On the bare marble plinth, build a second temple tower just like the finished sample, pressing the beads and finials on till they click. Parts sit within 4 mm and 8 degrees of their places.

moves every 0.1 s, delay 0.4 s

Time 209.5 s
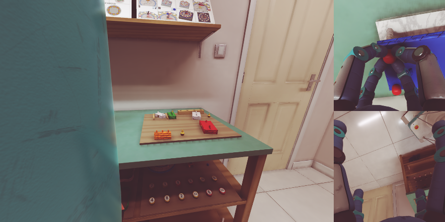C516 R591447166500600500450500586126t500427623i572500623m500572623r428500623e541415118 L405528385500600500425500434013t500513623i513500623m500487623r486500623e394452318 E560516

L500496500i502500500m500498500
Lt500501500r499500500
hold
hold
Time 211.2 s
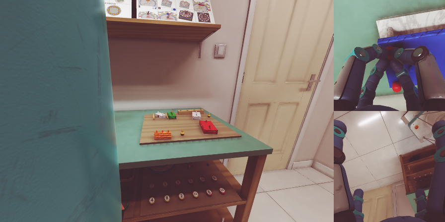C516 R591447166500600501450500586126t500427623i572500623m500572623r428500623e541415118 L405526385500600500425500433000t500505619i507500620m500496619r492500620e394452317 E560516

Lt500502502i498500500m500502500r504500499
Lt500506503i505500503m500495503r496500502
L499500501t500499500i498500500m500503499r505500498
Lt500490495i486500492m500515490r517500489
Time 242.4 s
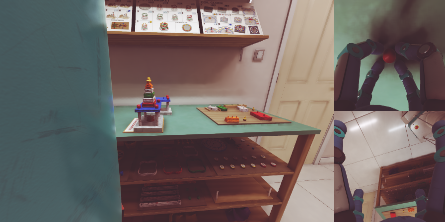C516 R591447166500600500450500586126t500427623i572500623m500572623r428500623e541415118 L399555395501600500401501512022t500518623i518500623m500482623r482500624e412456340 E560516

Lt500495496i492500495m500508495r509500495
Lt500491494i486500492m500515491r515500491
Lt500488493i483500490m500517490r517500489
L500498500t500489494i484500491m500516491r516500490
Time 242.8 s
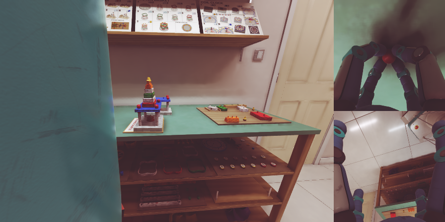C516 R591447166500600500450500586126t500427623i572500623m500572623r428500623e541415118 L399555395501600500401501512015t500514624i515500624m500485624r486500625e412456340 E560516

L500495500m500515492r516500491
L499490500t500490495i485500492
L498481500500498500500
L495474500500495500500
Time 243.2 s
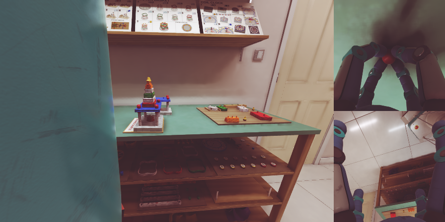C516 R591447166500600500450500586126t500427623i572500623m500572623r428500623e541415118 L399555395501600500401501512012t500513622i514500622m500487622r488500623e412456340 E560516

L490471499500490500500
L486471499500486500500
L483472499500483501500
L481472499500483501500
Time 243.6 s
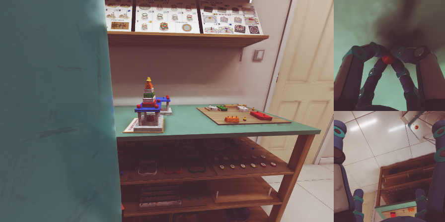C516 R591447166500600500450500586126t500427623i572500623m500572623r428500623e541415118 L398549395501600500401501510012t500513622i514500622m500487622r488500623e409453336 E560516

L479473499499483500500
L479473499499483500500
L480473500500483500500
L480473500500483500500
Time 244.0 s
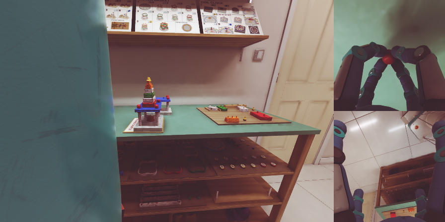C516 R591447166500600500450500586126t500427623i572500623m500572623r428500623e541415118 L393538394500600500400500492012t500513623i514500622m500487622r488500623e406450333 E560516

L479474499500483500500
L480474499500484500500
L483478500500487500500
L487483500500490500500e498503499
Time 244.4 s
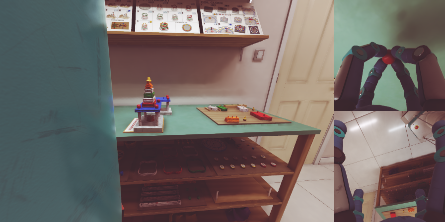C516 R591447166500600500450500586126t500427623i572500623m500572623r428500623e541415118 L383525394500600500407500464012t500513623i514500622m500487622r488500623e405447330 E560516

L494491500e497503499
L497496500e499501499
Le500501500
hold
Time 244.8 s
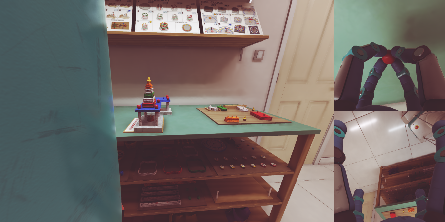C516 R591447166500600500450500586126t500427623i572500623m500572623r428500623e541415118 L375516394500600500417500445012t500513623i514500622m500487622r488500623e404448329 E560516

hold
hold
L500499499 B504500500
B512500501
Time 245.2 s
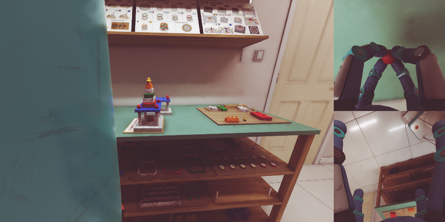C516 R591448166500600500450500586126t500427623i572500623m500572623r428500623e541415118 L374514394500600500418500443012t500513623i514500622m500487622r488500623e404448329 E560516

B521500501
B529500502
B537500503
B545500504
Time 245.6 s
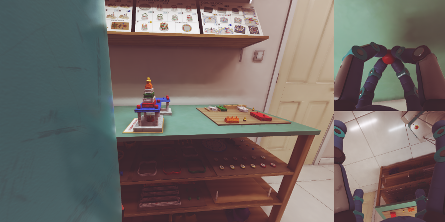C516 R591447166501600501450500586126t500427623i572500623m500572623r428500623e542415118 L374514394501600500418501443012t500513623i514500622m500487622r488500623e404448329 E560516

L501499501 B551500505
B557501506
B563501506
B567500504
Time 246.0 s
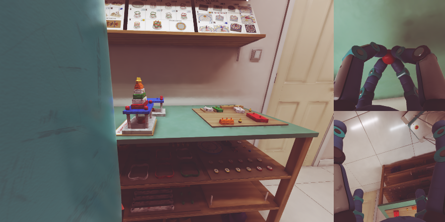C516 R591447166501600501450500586126t500427623i572500623m500572623r428500623e542415118 L374514394501600500418501443012t500513623i514500622m500487622r488500623e404448329 E560516

B569500504
B571500505
B571501504
B571501504
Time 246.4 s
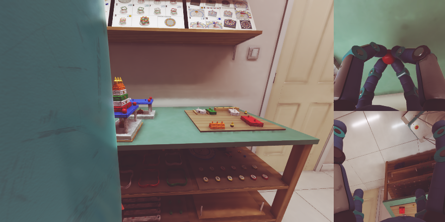C516 R591447166500600500450500586126t500427623i572500623m500572623r428500623e541415118 L374514394500600500418500443012t500513623i514500622m500487622r488500623e404448329 E560516

B569501503
B566501502
B562501501
B557501501
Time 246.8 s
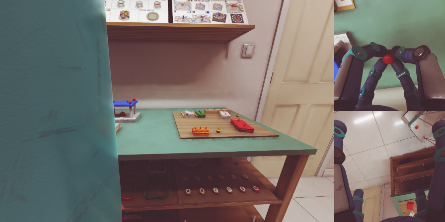C516 R591448166500600500450500586126t500427623i572500623m500572623r428500623e538415115 L374514394500600500418500443012t500513623i514500622m500487622r488500623e401448327 E560516

B550501500
B544501499
B536501499
B528501499
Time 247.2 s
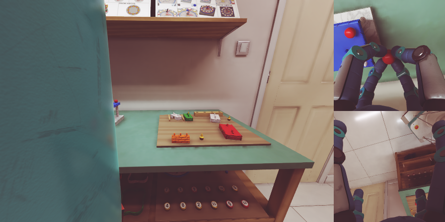C516 R591448166500600500450500586126t500427623i572500623m500572623r428500623e541415117 L374514394500600500418500443012t500513623i514500622m500487622r488500623e404448329 E559516

B520501498
B511501498
hold
hold
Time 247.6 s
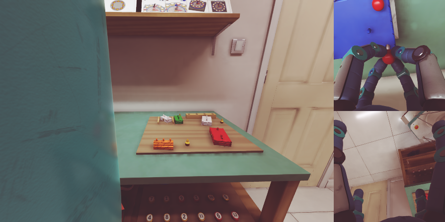C516 R591448166500600500450500586126t500427623i572500623m500572623r428500623e541415117 L374514394500600500418500443012t500513623i514500622m500487622r488500623e403448329 E559516

hold
hold
Lm501515492
Lm501515492
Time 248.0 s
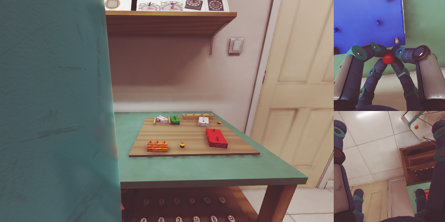C516 R591447166500600500450500586126t500427623i572500623m500572623r428500623e541415118 L374514394500600500418500443012t500513623i514500622m500487622r488500623e404448329 E559516

Lm501515492
Lm501515492
Lm501515492
Lm501515492
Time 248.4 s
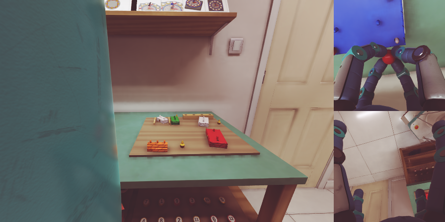C516 R591447166500600500450500586126t500427623i572500623m500572623r428500623e541415118 L374514394500600500418500443012t500513623i514500622m500487622r488500623e404448329 E559516

L497499502m501515492
L493498505m501515492
L493502507m502515492e502513509
L496511505m502515492e499514506
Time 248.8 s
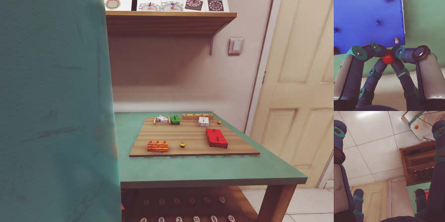C516 R591447166500600500450500586126t500427623i572500623m500572623r428500623e541415118 L374514394500600500418500443012t500513623i514500622m500487622r488500623e404448329 E560516

L498514502m502515492e498510503
L499507500500499501500m502515492
Lm502515492
Lm502515492
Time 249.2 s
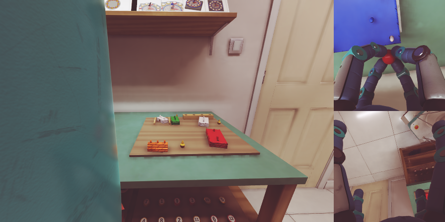C516 R591447166500600500450500586126t500427623i572500623m500572623r428500623e541415117 L372515396500600500418500443012t500513623i514500622m500487622r488500623e405451332 E560516

Lm502515492
Lm502515492
L500499500m502515492e495507497
Lm502515492e492510495
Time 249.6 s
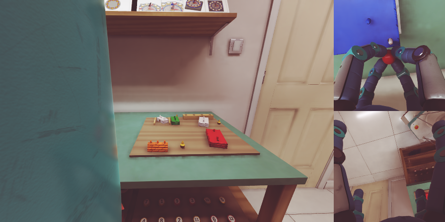C516 R591448166500600500450500586126t500427623i572500623m500572623r428500623e541415118 L372519396500600500419500442012t500513623i514500622m500487622r488500623e404454332 E560516

L500499501m502515492e492511495
L499498500500501500500m502515492e493510496
Lm502515492e494510496
L500498500m502515492e495511497
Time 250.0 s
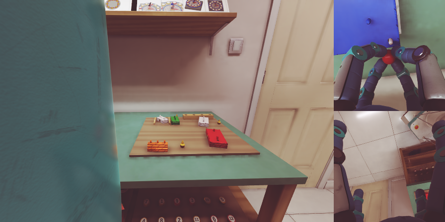C516 R591447166500600500450500586126t500427623i572500623m500572623r428500623e541415118 L372519396500600500419500442012t500513623i514500622m500487622r488500623e402455331 E560516

Lm502515492e496511497
Lm502515492
Lm502515492
L500499500i484500491m502515492
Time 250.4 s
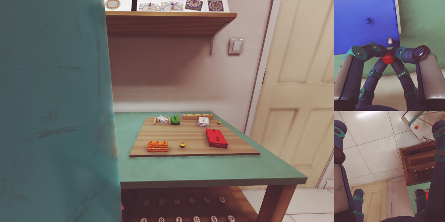C516 R591448166500600500450500586126t500427623i572500623m500572623r428500623e541415118 L372519396500600500418500443012t500513623i514500622m500487622r488500623e400460330 E560516

Lm502515492
Lm502515492
Lm502515492
L500501500m502515492
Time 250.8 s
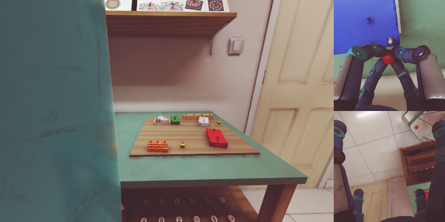C516 R591447166500600500450500586126t500427623i572500623m500572623r428500623e541415118 L372519396500600500418500442012t500513623i514500622m500487622r488500623e399461329 E560516

L500504500m502515492
L499505500m502515492
L499505500m502515492
L499504500m502515492
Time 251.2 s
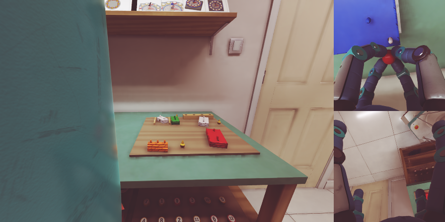C516 R591447166500600500450500586126t500427623i572500623m500572623r428500623e541415118 L372519396500600500418500442012t500513623i514500622m500487622r488500623e399461329 E560516

L500504500m502515492
L500505500m502515492
L499505500m502515492
L499505500m502515492
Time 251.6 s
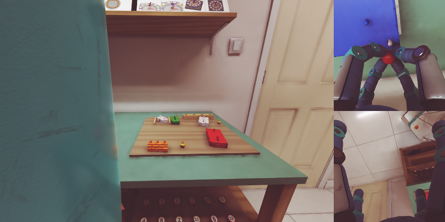C516 R591447166500600500450500586126t500427623i572500623m500572623r428500623e541415118 L372521396500600500418500442012t500513623i514500622m500487622r488500623e399463330 E560516

L500504500m502515492
L500504500m502515492
L499505500m502515492
L499505500m502515492r516501491
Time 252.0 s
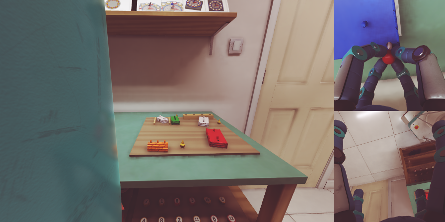C516 R591447166500600500450500586126t500427623i572500623m500572623r428500623e541415118 L371524396500600500418500442012t500513623i514500622m500487622r488500623e399464330 E560516

L500505500m502515492r516501491
L500504500m502515492r516501491
L500504500m502515492r516501491
L500504500m502515492r516501491
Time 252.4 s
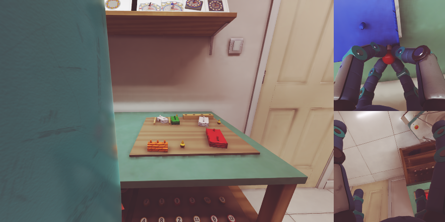C516 R591447166500600500450500586126t500427623i572500623m500572623r428500623e541415118 L371527396500600500418500442012t500513623i514500622m500487622r488500623e399465330 E560516

Lm502515492r516501491
Lm502515492r516501491
Lm502515492r516501491
Lm502515492r516501491
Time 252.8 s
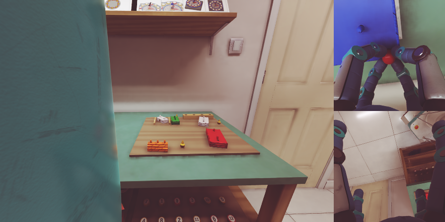C516 R591447166500600500450500586126t500427623i572500623m500572623r428500623e541415118 L371529396500600500418500442012t500513623i514500622m500487622r488500623e399466330 E560516

Lt500493497i490500495m502510496r511500495
Lt500498499i497500499m500502499r503500499
L499498500t500501500i501500500m500499500r499500500
Lt500502500i502500500m500498500r498500500
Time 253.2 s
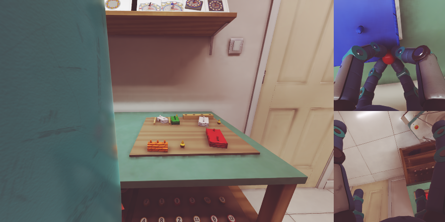C516 R591447166500600500450500586126t500427623i572500623m500572623r428500623e541415118 L371529396500600500418500442012t500513623i513500622m500487622r488500623e399466330 E560516

L500499500t500503500i502500500m500498500r498500500
Lr498500499
L500497500i501500500
L500492500m500499500r498500500
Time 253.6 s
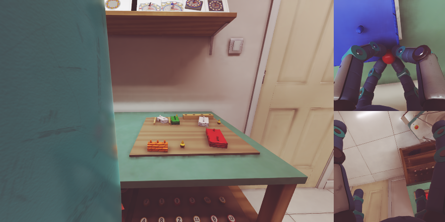C516 R591447166500600500450500586126t500427623i572500623m500572623r428500623e541415118 L371529396500600500418500442016t500515623i515500623m500485623r486500623e399466330 E560516

L500489500t500501500i501500500m500499500r498500500
Lm500499500
L500497500t500501500m500499500
hold
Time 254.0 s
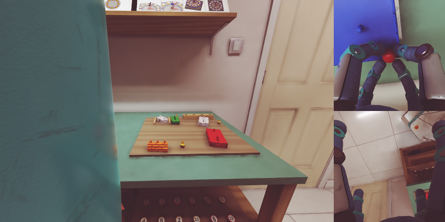C516 R591447166500600500450500586126t500427623i572500623m500572623r428500623e541415118 L371527396500600500418500442019t500517623i517500623m500484623r484500623e399465330 E560516

Lm500499500
Lt500495500i496500500m500505500r504500500
L501498500m500505500
Li496500500m500505500
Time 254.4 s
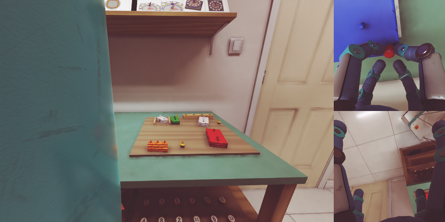C516 R591447166500600500450500586126t500427623i572500623m500572623r428500623e541415118 L371526396500600500418500442021t500518623i517500623m500483623r483500623e399465330 E560516

Lt500495500i496500500m500505500r504500500
Li496500500r504500500
Lt500496498i493500497m500507497r507500497
Lt500499500i499500500m500501500r501500500
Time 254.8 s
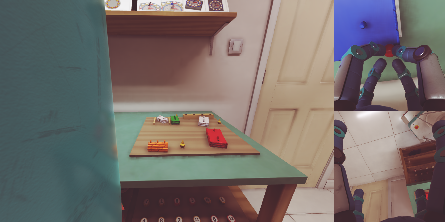C516 R591447166500600500450500586126t500427623i572500623m500572623r428500623e541415118 L372526396500600500418500442013t500513623i514500623m500487623r486500623e399465330 E560516

L500502499t500497499i496500498m500505498r504500498
L500504499t500492496i489500494m500512493r511500494
L500505500t500488493i483500490m500518489r517500490
L499506500t500494497i492500496m500509495r508500496
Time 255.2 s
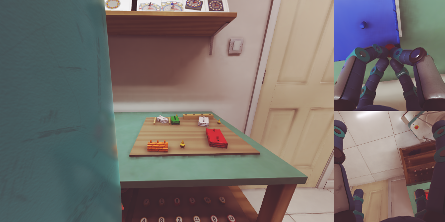C516 R591447166500600500450500586126t500427623i572500623m500572623r428500623e541415118 L371526396500600500418500442004t500509622i509500622m500491622r491500622e399465330 E560516

L499508500500500500500t500496498i494500497m500507496r506500497
L499511500
L499512500
L499500501 B500500500
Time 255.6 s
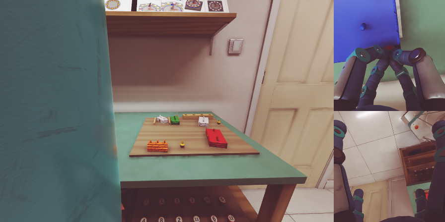C516 R591448166500600501450500586126t500427623i572500623m500572623r428500623e541415118 L371526396500600500418500442003t500508622i509500622m500492622r491500622e399465331 E560516

L498500501
hold
Lm500507497
hold
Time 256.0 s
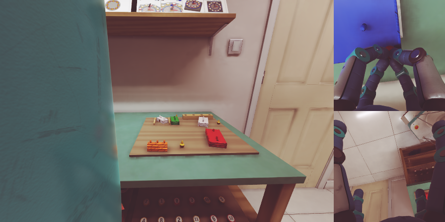C516 R591448166500600501450500586126t500427623i572500623m500572623r428500623e541415118 L371527396500600500418500442003t500508622i509500622m500492622r491500622e399465331 E559516

hold
hold
L501492499500499500500t500497498m500506497r505500497
L506484497500498500500t500508501i506500501m500494501r493500501
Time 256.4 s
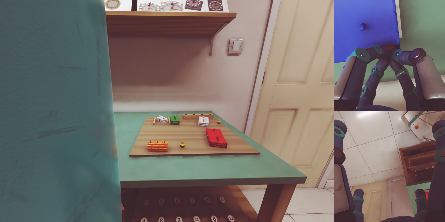C516 R591447166500600500450500586126t500427623i572500623m500572623r428500623e541415118 L371527396500600500418500442003t500508622i509500622m500492622r491500622e399465330 E560516

L521484493500494500500t500531504i530500504m500469504r470500504
L537488488500491500500t500541503i545500502m500459503r455500502
L546495486500489500500t500538499i540500500m500459500r460500500
L550500485500488500500t500523497i526500498
L551503485499487500500
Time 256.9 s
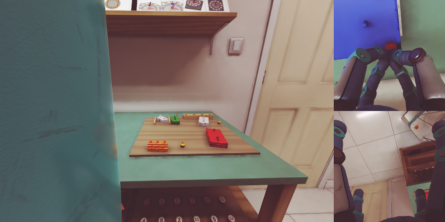C516 R591447166500600500450500586126t500427623i572500623m500572623r428500623e541415118 L374523395500600500420500440007t500511622i511500622m500491622r489500622e397461326 E560516

L551503485499487500500
L551503485500487499500t500501500m500497499r498500500
L551503485500487499500
L551503484499487500500
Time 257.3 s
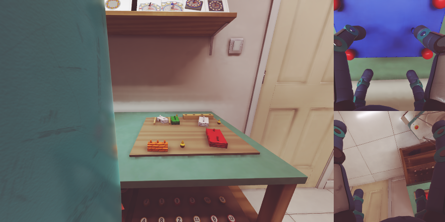C516 R591447166500600500450500586126t500427623i572500623m500572623r428500623e541415118 L394521390499600500431500428092t500554623i553500624m500449624r448500623e393456318 E560516

L551503485499487500500
L551503486500487500500
L550503485500487500500e507500512
L550503485500487499500
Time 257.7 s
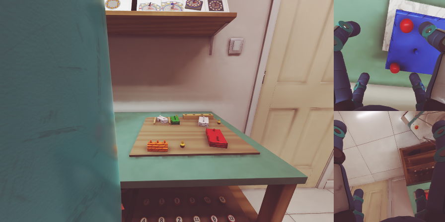C516 R591447166500600500450500586126t500427623i572500623m500572623r428500623e541415118 L416523383500600500446500416097t500556623i555500623m500445623r445500623e394453317 E560516

L550502486500487499500
L550503485500487500500
L551503485500487500500
L550502486500487500500
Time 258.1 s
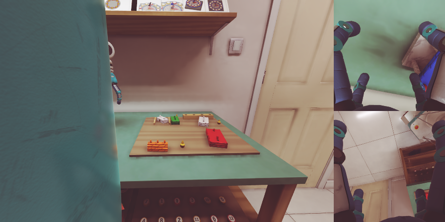C516 R591447166500600500450500586126t500427623i572500623m500572623r428500623e541415118 L438525377499600500463500407098t500556623i555500623m500444623r444500623e397452322 E560516

L550502486500487500500
L550503485500487500500
L550503485500487500500
L550503486500487500500
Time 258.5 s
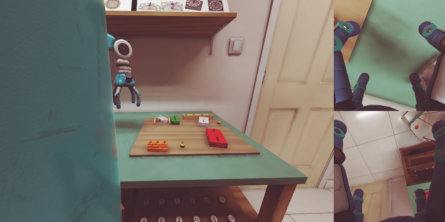C516 R591447166500600500450500586126t500427623i572500623m500572623r428500623e541415118 L460527371500600500481500402098t500556623i555500623m500444623r444500623e405451332 E560516

L550502486500487500500
L550502486501487499500
L550503485501487499500
L550503485500487500500e548506519
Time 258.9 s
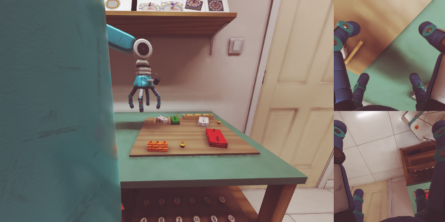C516 R591447166500600500450500586126t500427623i572500623m500572623r428500623e541415118 L482528365499600500500500400098t500556623i555500623m500444623r444500623e419453344 E560516

L550502486500487500500e549504515
L550502486501487500500
L550503485500487499500
L551502486500487499500
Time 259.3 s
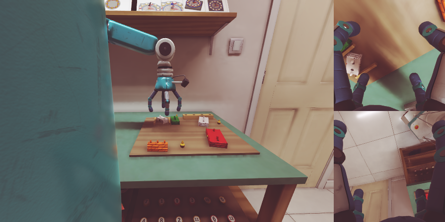C516 R591447166500600500450500586126t500427623i572500623m500572623r428500623e541415118 L504530358500600500519500402098t500556623i555500623m500444623r444500623e438456354 E560516

L550502486500487500500
L548504486501488500500
L543507487501489499500
L528511491500492499500
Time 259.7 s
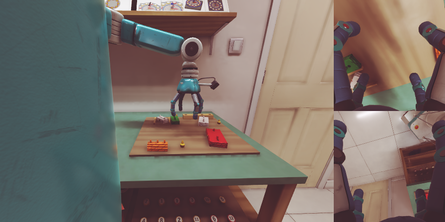C516 R591447166500600500450500586126t500427623i572500623m500572623r428500623e541415118 L526532352500600500538500407098t500556623i555500623m500444623r444500623e460459358 E560516

L513514496500496499500
L503510499
hold
L500499499500500500500
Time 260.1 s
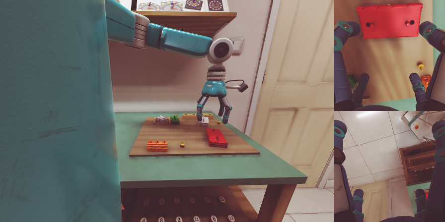C516 R591447166500600500450500586126t500427623i572500623m500572623r428500623e541415118 L546535346500600500553500415098t500556623i556500623m500444623r444500623e477463356 E560516

hold
L499499500
hold
hold
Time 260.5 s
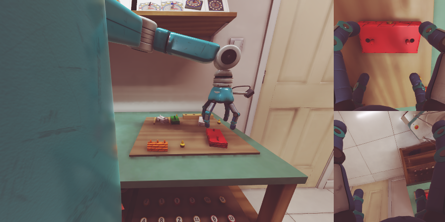C516 R591447166500600500450500586126t500427623i572500623m500572623r428500623e541415118 L547538346500600500555500417098t500556623i556500623m500444623r444500623e479464356 E560516

hold
L499498500
hold
hold
